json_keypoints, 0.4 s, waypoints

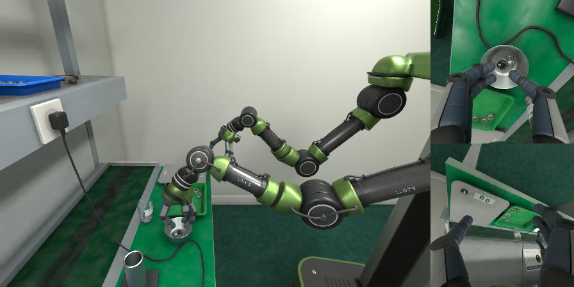R 717 -166 118, 35 36 -87, -72 70 1, 105, tips 0 -61 146, 12 60 147, -12 60 147. L 786 191 55, 0 0 -100, 88 47 0, 21, tips 0 20 145, 12 -21 147, -12 -17 147. Camera 620 667 554, 12 -91 -40, -99 -14 4
{"right": {"points": [675.8, -208.9, 222.0, 761.9, -209.1, 117.7, 672.6, -122.0, 118.4], "thumb": [0.0, -61.5, 145.7], "index": [11.5, 60.3, 146.7], "middle": [-11.5, 60.3, 146.7]}, "left": {"points": [786.3, 191.7, 175.0, 804.6, 201.0, 55.0, 767.9, 181.6, 55.1], "thumb": [0.0, 19.7, 145.1], "index": [11.5, -20.5, 146.8], "middle": [-11.5, -17.1, 146.6]}}

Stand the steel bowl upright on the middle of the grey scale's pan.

{"right": {"points": [698.3, -114.0, 214.5, 784.7, -105.3, 110.8, 686.9, -27.6, 111.1], "thumb": [0.0, -61.8, 145.6], "index": [11.5, 60.7, 146.7], "middle": [-11.5, 60.7, 146.7]}, "left": {"points": [750.2, 228.8, 227.5, 767.6, 241.1, 107.4, 732.8, 215.6, 107.5], "thumb": [0.0, 20.9, 145.1], "index": [11.5, -20.2, 146.8], "middle": [-11.5, -18.9, 146.6]}}
